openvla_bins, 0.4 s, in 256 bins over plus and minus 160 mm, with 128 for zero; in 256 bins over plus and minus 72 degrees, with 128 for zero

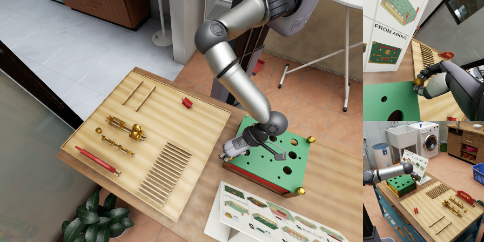R 172 129 642, 3 48 88, -96 27 -11, 18, tips 13 22 104, 20 52 105, 5 53 105, -8 36 47. Base. Camera 748, -3 -48 -88

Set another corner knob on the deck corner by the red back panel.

128 127 128 129 154 175 9 128 126 129 128 130 129 128 130 129 128 128 128 128 128 128
